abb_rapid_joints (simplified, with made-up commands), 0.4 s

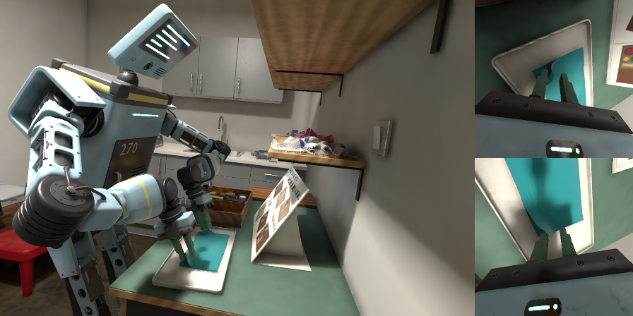R joints 67 46 -89 129 -152 81 -5, 369 -154 842, 41 7 -91, 91 3 41, 24. L joints 79 27 -103 123 -147 86 167, 358 65 840, 40 -4 -92, 82 -44 37, 24. Torso joints 485. Base. Camera 613 -847 1259, -17 97 -15, 98 18 9
T_ROB_R: MoveAbsJ [66.8,45.8,-89.2,129.1,-151.7,80.5,-5.3], v10, fine, tool0;
T_ROB_R: g_MoveTo 23.9;
T_ROB_L: MoveAbsJ [79.2,26.7,-103.0,122.6,-146.7,85.6,166.6], v10, fine, tool0;
T_ROB_L: g_MoveTo 24.3;
Set_torso [484.8];
Set_base [0.0,0.0,0.0];

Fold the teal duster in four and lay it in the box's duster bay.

T_ROB_R: MoveAbsJ [68.3,48.0,-86.7,135.7,-147.2,85.3,-3.1], v150, fine, tool0;
T_ROB_R: g_MoveTo 26.9;
T_ROB_L: MoveAbsJ [78.8,28.0,-98.3,128.6,-143.3,90.9,164.8], v100, fine, tool0;
T_ROB_L: g_MoveTo 27.3;
Set_base [0.1,-0.2,0.0];
